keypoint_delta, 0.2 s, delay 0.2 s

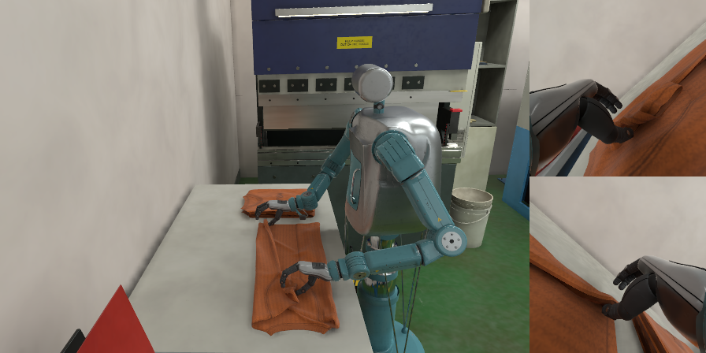R -28 775 1549, -62 79 3, -78 -62 4, 44, tips 15 18 124, 21 76 125, 4 76 125. L 64 768 1053, -62 79 3, 79 62 -4, 44, tips 15 -17 125, 21 -76 125, 4 -76 125. Base. Camera 811, -1 34 94, 100 3 0

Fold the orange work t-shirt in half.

R494491500540520498495503500t500486500i500514500m500514500 L490490501539520499495504501t500513500i500487500m500486500 B500500500
